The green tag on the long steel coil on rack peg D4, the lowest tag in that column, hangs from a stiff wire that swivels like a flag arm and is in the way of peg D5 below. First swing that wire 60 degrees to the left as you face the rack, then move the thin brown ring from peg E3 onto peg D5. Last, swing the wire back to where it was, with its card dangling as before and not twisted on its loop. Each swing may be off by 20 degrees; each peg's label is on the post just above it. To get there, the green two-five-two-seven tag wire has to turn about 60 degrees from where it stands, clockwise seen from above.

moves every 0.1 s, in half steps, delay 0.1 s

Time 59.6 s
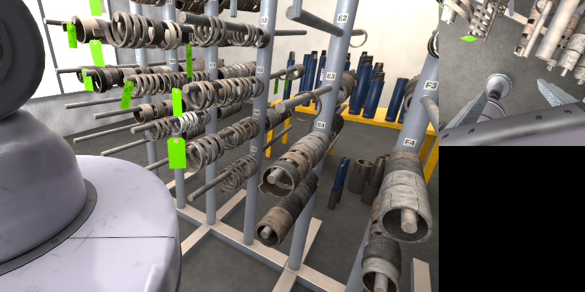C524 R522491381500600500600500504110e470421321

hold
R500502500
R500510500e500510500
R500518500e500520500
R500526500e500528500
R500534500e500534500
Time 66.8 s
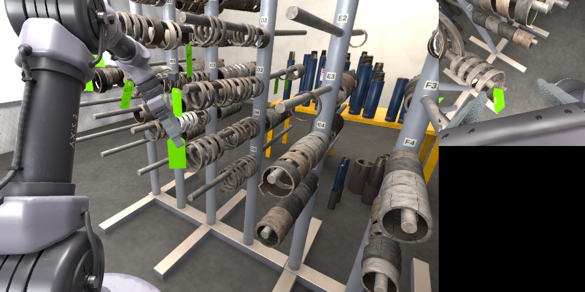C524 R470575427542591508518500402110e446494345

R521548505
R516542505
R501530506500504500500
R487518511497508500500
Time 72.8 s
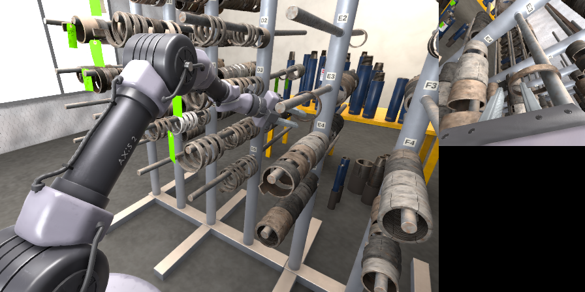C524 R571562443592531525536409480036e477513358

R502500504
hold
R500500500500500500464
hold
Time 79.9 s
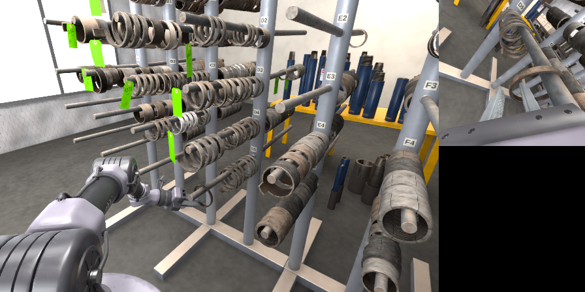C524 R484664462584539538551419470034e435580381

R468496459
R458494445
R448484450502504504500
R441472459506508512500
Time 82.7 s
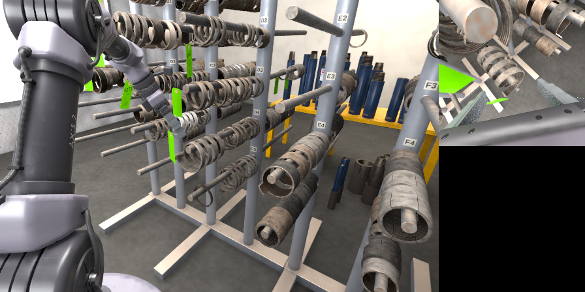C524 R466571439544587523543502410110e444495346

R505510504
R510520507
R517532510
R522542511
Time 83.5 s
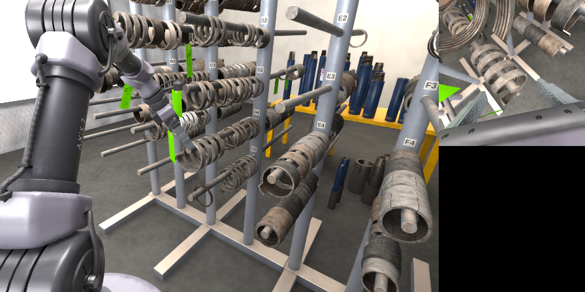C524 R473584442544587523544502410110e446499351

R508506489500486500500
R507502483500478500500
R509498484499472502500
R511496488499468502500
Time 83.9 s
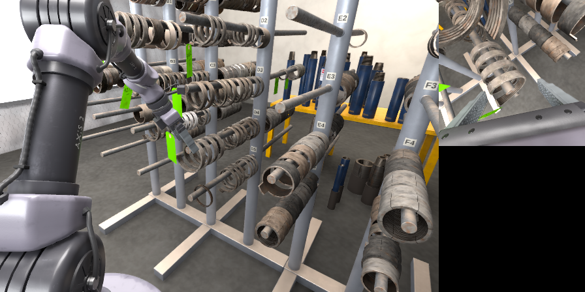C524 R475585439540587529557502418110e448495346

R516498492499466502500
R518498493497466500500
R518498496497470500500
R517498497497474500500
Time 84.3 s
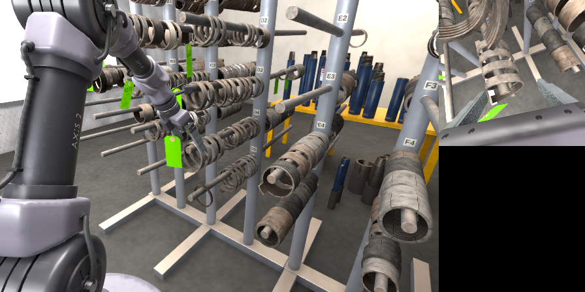C524 R478584438532587536574501433110e451492341

R511498498499482502500
R507500500500490500500
R503500500500494500500
hold
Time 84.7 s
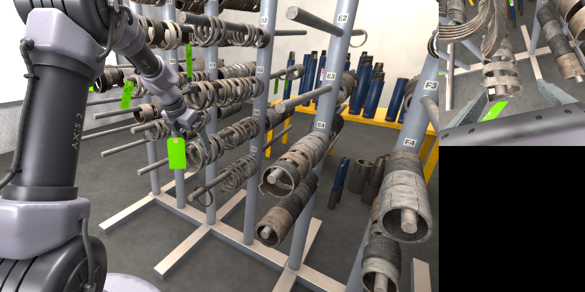C524 R480584438527588540582501443110e454491339

hold
hold
R493490500
R485478497
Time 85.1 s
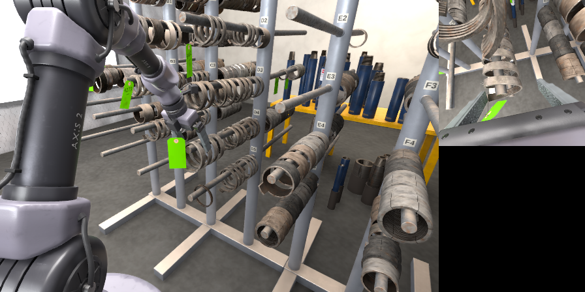C524 R480583438527588540582501443110e453491338

R479460485
R474444474
R466440458
R458448445
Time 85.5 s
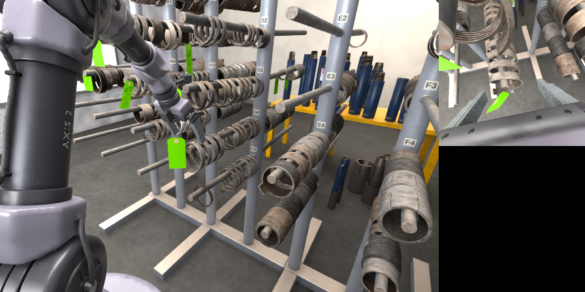C524 R474573432527588540582501443110e451486330

R453462436
R454474434
R465484450
R478490469
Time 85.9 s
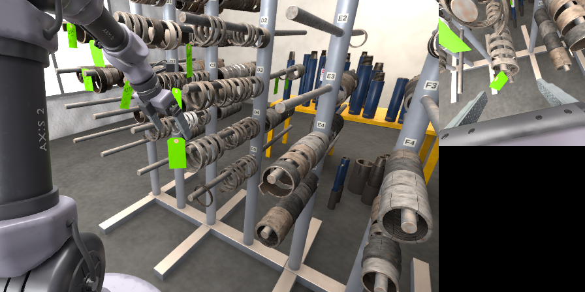C524 R465566419527587540582501443110e448482316

R489496487
R496500495
hold
hold
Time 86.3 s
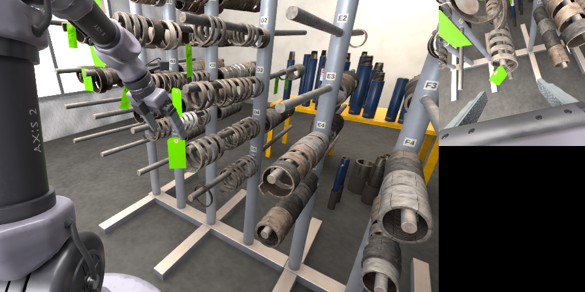C524 R464566417527588540582501443110e448482314

hold
hold
hold
hold
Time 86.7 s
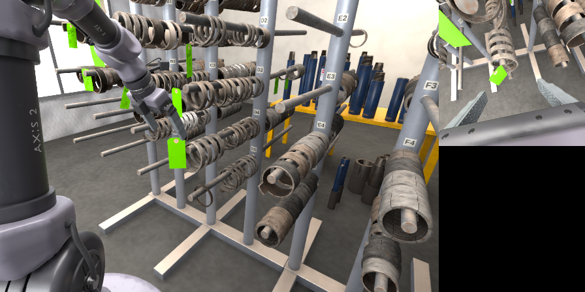C524 R464566417527588540582501443110e448482314

hold
hold
hold
hold
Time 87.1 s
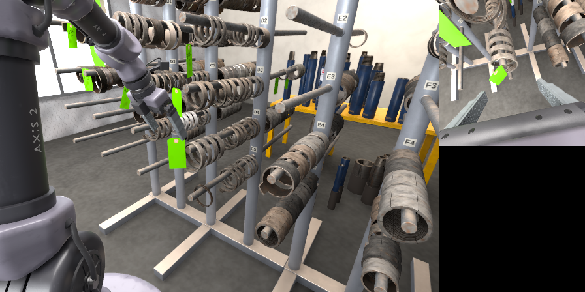C524 R464566417527588540582501443110e448482314

done
